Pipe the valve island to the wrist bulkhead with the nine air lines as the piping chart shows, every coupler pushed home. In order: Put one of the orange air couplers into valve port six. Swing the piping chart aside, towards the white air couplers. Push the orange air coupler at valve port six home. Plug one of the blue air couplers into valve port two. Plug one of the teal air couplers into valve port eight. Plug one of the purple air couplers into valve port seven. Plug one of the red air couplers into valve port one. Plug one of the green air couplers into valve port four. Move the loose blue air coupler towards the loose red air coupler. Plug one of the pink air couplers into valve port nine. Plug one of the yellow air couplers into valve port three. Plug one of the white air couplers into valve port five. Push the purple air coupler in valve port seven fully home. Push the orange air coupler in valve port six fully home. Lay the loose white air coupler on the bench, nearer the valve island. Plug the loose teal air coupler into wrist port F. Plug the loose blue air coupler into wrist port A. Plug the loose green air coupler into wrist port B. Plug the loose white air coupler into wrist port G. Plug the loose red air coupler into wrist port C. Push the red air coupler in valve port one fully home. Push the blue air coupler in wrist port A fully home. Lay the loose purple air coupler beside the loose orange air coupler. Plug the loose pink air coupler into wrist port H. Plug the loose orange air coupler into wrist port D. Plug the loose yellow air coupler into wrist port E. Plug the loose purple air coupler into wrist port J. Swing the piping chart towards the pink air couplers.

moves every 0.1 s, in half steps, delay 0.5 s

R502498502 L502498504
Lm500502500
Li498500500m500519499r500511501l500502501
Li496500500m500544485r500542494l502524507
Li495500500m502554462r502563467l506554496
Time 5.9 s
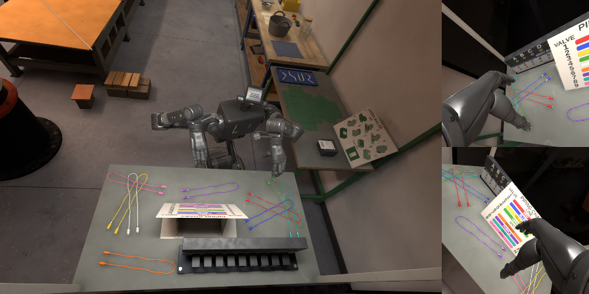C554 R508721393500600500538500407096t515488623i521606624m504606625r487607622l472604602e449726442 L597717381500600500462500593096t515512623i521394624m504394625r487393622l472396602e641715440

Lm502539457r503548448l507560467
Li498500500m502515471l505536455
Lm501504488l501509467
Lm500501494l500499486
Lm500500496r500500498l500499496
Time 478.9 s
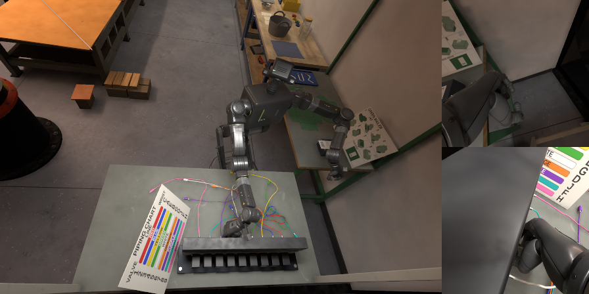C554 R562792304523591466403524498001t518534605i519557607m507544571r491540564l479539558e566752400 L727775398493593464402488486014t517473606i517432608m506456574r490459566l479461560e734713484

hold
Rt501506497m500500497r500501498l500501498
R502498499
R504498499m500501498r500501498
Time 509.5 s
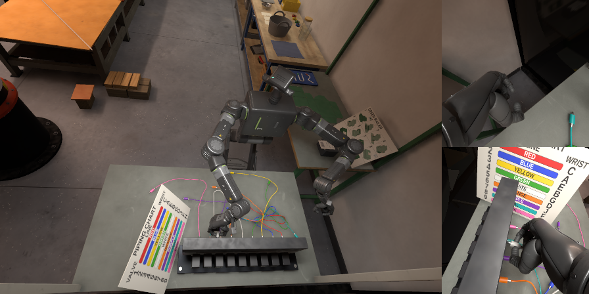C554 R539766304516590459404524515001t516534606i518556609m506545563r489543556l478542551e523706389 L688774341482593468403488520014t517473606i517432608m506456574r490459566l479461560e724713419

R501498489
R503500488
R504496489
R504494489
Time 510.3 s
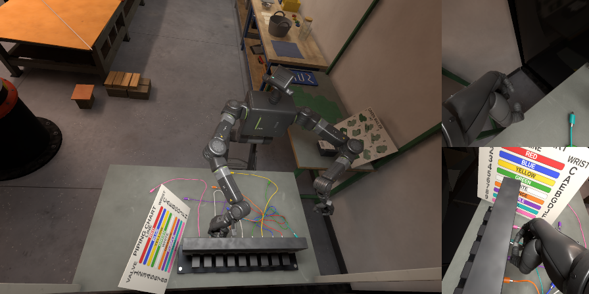C554 R540767302516590459404524515001t515534606i518556609m506545563r489543556l478542551e524706389 L688774341482593468403488520014t517473606i517432608m506456574r490459566l479461560e724713419

R501490507
R501490504
R504492499
R506492495
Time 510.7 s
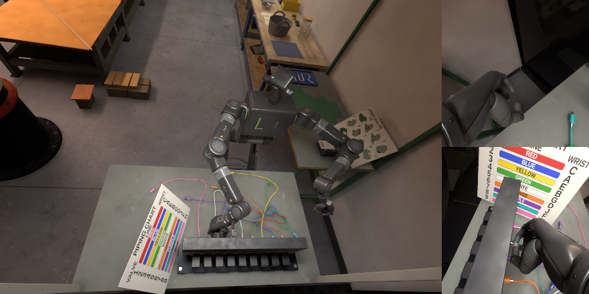C554 R540767302516590459404524515001t515534606i518556609m506545563r489543556l478542551e525706389 L688774341482593468403488520014t517473606i517432608m506456574r490459566l479461560e724713419

R508494494
R508496491
R508496491
R508496491
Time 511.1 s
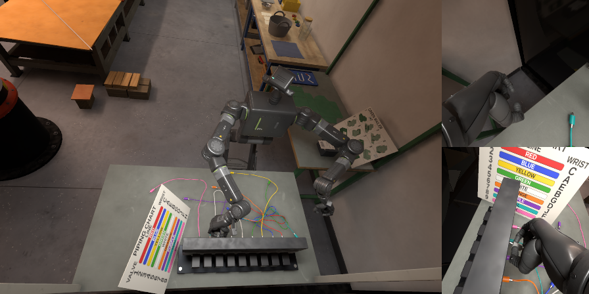C554 R540766302516590459404524515001t516534607i518556610m506545563r489543556l478542551e523706389 L689775341482593469403488520014t517473606i517432608m506456574r490459566l479461560e724713419

R507496489
hold
R503494490
R500494490e507490499
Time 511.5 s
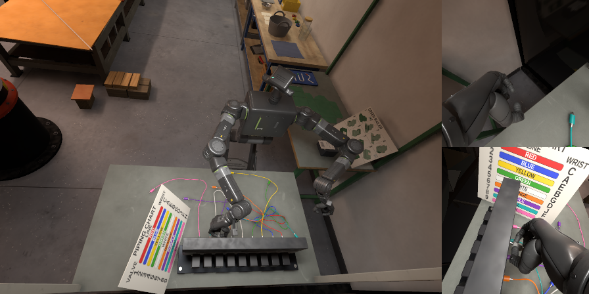C554 R540766302516590459404524515001t516534606i518556610m506545563r489543556l478542551e524706389 L688774341482593468403488520014t517473606i517432608m506456574r490459566l479461560e724713419

R497494490e506494498
R497494490e506498498
R494496489e503500500
hold
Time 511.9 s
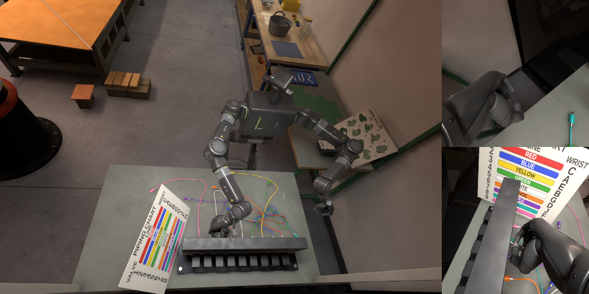C554 R540766302516590459404524515001t516534606i518556610m506545563r489543556l478542551e525706388 L688774341482593468403488520014t517473606i517432608m506456574r490459566l479461560e724713419

R500496490
R503494490
R505494491
R507494492
